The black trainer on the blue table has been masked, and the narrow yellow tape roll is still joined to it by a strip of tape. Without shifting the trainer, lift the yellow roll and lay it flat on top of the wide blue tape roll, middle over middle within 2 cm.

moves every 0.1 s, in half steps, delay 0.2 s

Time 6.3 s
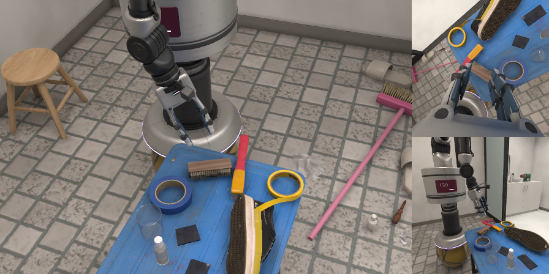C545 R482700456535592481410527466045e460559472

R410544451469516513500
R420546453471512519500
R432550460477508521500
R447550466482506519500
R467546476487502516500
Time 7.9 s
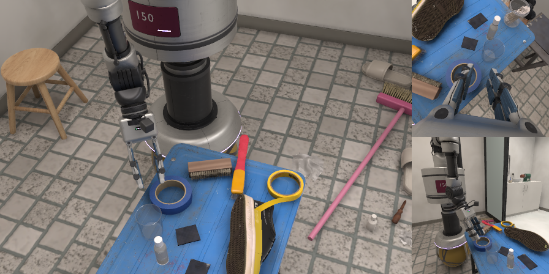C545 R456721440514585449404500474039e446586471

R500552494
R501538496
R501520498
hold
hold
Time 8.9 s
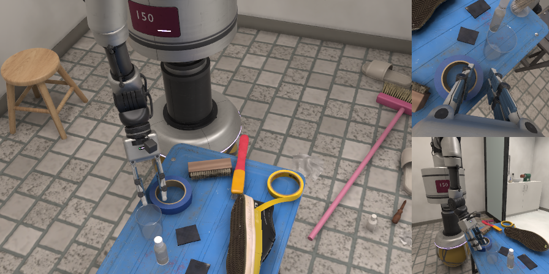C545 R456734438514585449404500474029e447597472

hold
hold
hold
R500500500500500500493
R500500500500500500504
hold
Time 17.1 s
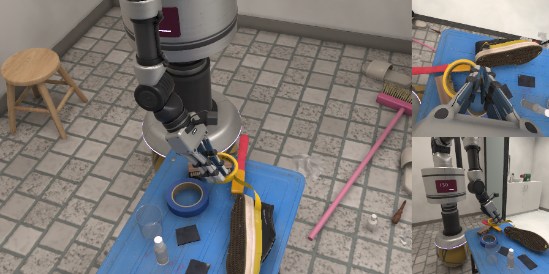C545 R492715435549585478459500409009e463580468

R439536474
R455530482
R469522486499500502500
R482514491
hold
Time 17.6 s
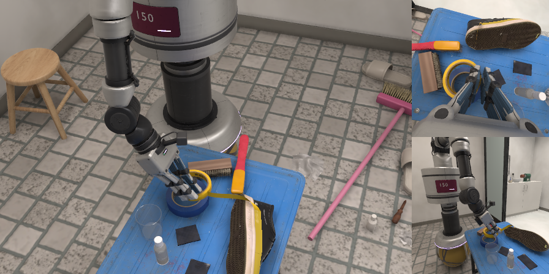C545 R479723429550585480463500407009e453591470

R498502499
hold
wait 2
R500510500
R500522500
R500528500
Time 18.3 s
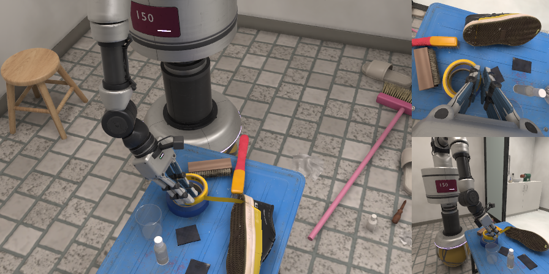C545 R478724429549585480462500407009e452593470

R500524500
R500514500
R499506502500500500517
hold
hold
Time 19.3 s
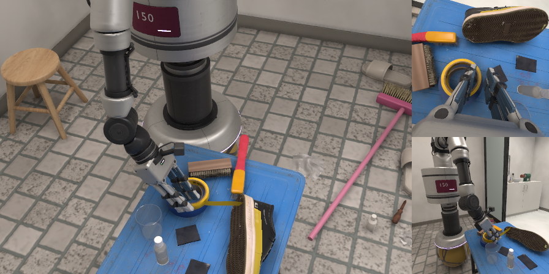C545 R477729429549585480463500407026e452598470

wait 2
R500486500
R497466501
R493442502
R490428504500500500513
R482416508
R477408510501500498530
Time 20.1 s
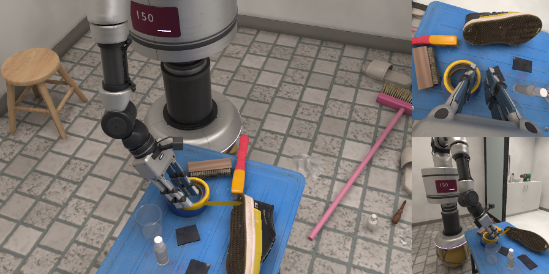C545 R477721429549585480462500407026e451587470

R470406512
R467412513502500501531
R466422515502498501500
R466432515500498500522
R471448514
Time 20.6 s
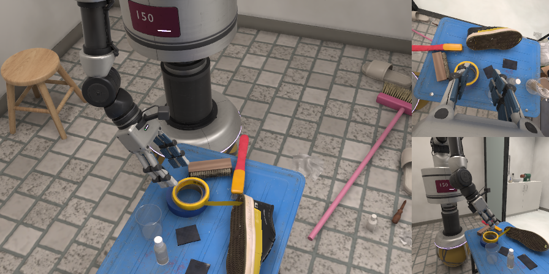C545 R470699431549585480462499408063e447566474

R475458509
R487478506503500499500
R493492502
hold
R500500500
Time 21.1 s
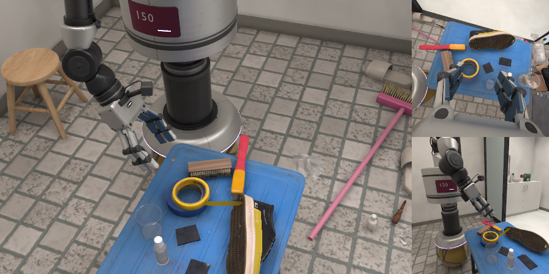C545 R464688434549585480462500407080e443558477

hold
hold
hold
hold
hold
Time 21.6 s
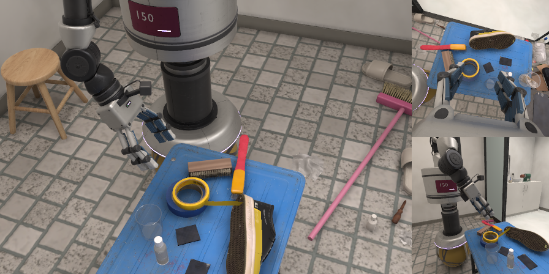C545 R464688434549585480463500407080e443558477

hold
hold
hold
hold
hold
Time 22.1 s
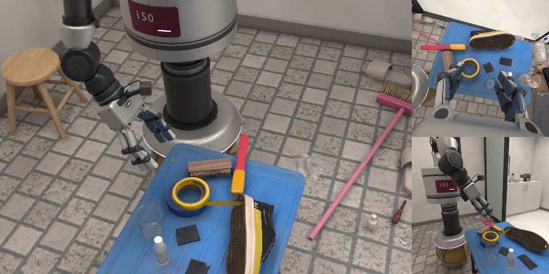C545 R464688434549585480463500407080e443558477

done
